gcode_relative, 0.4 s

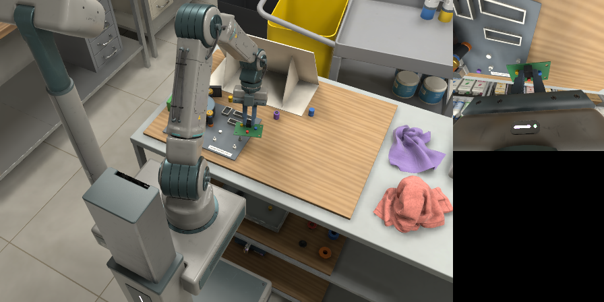R 459 8 106, -30 -10 -95, 31 -95 0, 17. Base. Camera -467 -446 1180, 55 33 -77, 48 -88 -3

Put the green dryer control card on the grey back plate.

G91 G1 X-27.4 Y54.4 Z-18.4 A0.0 B-0.2 C-15.7 S8.9
